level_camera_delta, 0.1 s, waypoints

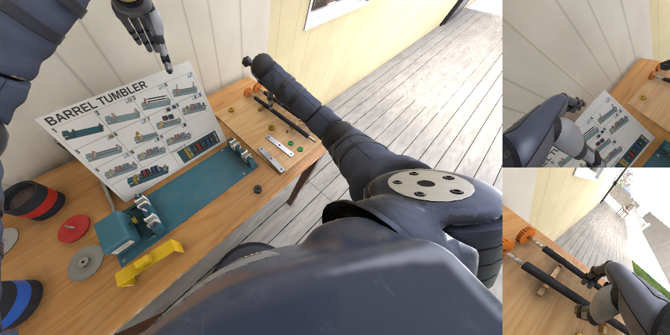R 105 470 606, 0 100 0, 76 0 65, 38, tips 15 20 125, 24 73 126, 6 74 126, -10 40 66, -22 39 60. L -215 208 449, 0 100 0, 43 0 -90, 96, tips 15 12 123, 21 -106 124, 4 -106 125, -13 -107 122, -28 -104 102. Base. Camera 1387, 0 85 52, 100 0 0

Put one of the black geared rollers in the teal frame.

R500530502500499500500t500500500m500500500r500500500l500500499 L500501500 B500500499
